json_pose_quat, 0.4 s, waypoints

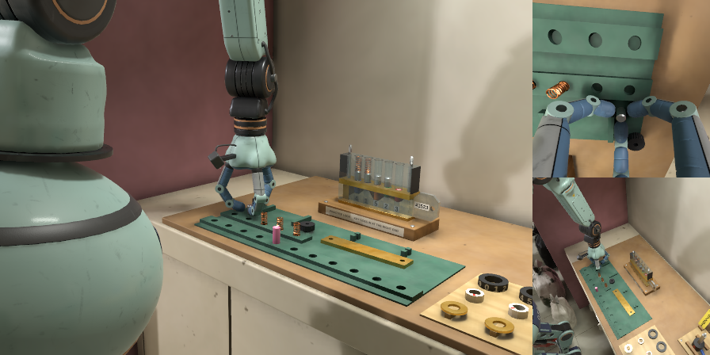R 410 158 9, -1 0 -100, 42 91 0, 19, tips 0 -18 133, 15 9 133, -15 9 133. Base. Camera -265 -565 341, 68 68 -26, 71 -70 1
{"arm": {"position": [0.410, 0.158, 0.009], "rotation": [0.003, -0.215, -0.977, 0.001], "gripper": 0.019, "thumb": [0.000, -0.018, 0.133], "index": [0.015, 0.009, 0.133], "middle": [-0.015, 0.009, 0.133]}, "base": [0.000, 0.000, 0.000]}

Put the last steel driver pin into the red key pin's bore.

{"arm": {"position": [0.410, 0.158, 0.006], "rotation": [0.002, -0.215, -0.977, 0.001], "gripper": 0.000, "thumb": [0.000, -0.011, 0.133], "index": [0.007, 0.004, 0.133], "middle": [-0.007, 0.004, 0.132]}}
